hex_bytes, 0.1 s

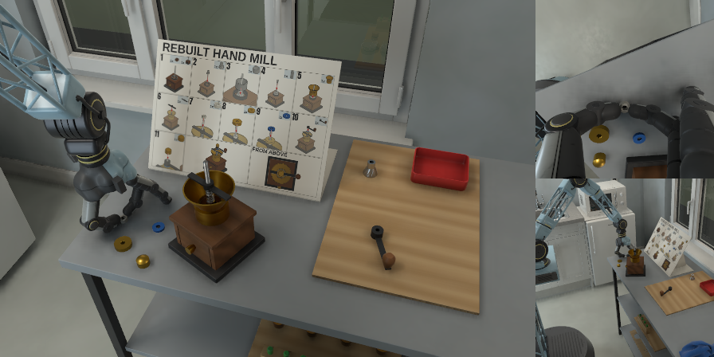R -332 760 749, 6 100 7, 66 -9 75, 10, tips 0 -18 158, 30 104 173, 0 16 160, -30 95 176. Base. Camera 769, -2 66 75, 100 3 0

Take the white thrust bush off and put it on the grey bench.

800800800800800800FFF8008008008007F480E8008117FF800800800800800800
